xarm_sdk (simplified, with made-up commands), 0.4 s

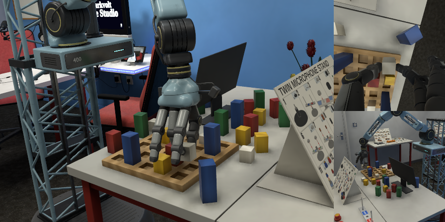R 793 -175 909, 10 -6 -99, 19 -98 8, 29, tips 0 -29 175, 30 105 171, 0 24 177, -30 105 171. Camera 1394 -863 1302, -66 68 -31, 73 67 -7
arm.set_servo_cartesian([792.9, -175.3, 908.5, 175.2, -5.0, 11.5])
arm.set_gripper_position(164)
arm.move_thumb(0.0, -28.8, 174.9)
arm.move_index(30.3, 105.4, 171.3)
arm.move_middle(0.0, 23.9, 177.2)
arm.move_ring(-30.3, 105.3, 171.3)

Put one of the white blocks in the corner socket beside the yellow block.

arm.set_servo_cartesian([781.5, -188.5, 875.6, 173.9, -5.9, 4.5])
arm.set_gripper_position(81)
arm.move_thumb(0.0, -8.0, 167.4)
arm.move_index(30.3, 98.3, 174.9)
arm.move_middle(0.0, -8.3, 162.9)
arm.move_ring(-30.3, 98.2, 174.9)
